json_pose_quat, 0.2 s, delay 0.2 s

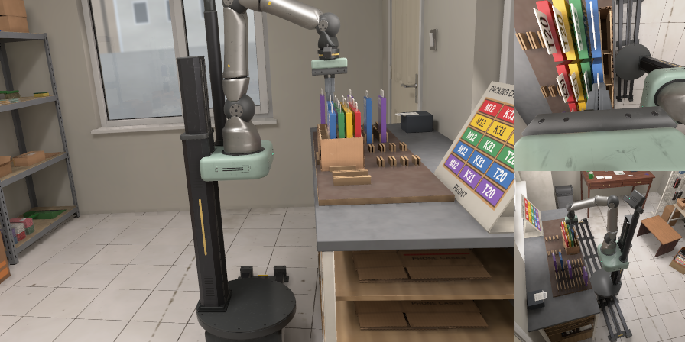R 368 -169 1089, 0 0 -100, -100 -1 0, 1. Base. Camera 317 -1680 1251, -13 96 -25, 99 12 -7
{"arm": {"position": [0.368, -0.169, 1.089], "rotation": [0.001, 0.712, -0.703, -0.001], "gripper": 0.001}, "base": [0.000, 0.000, 0.000]}

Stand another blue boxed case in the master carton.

{"arm": {"position": [0.368, -0.169, 1.068], "rotation": [0.001, 0.712, -0.703, 0.000], "gripper": 0.016}}
